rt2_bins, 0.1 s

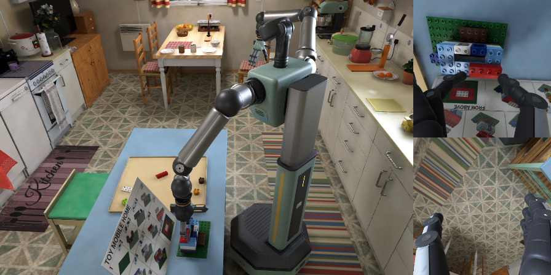R 528 -389 396, 0 0 -100, 0 100 0, 126, tips 0 -75 145, 23 74 147, 0 74 147, -23 74 147. L -82 729 122, 0 -1 -100, -69 72 -1, 51, tips 0 35 145, 23 -103 129, 0 -33 147, -23 -102 129. Base. Camera -769 1164 1112, 64 -52 -56, -65 -76 -3

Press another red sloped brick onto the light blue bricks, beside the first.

0 128 128 128 128 128 128 0 128 128 128 128 128 128 128 128 128 128 128 128 137 119 136 128 128 123 150 128 128 128 128 128 128 128 127 128 128 128 128 128 128 128
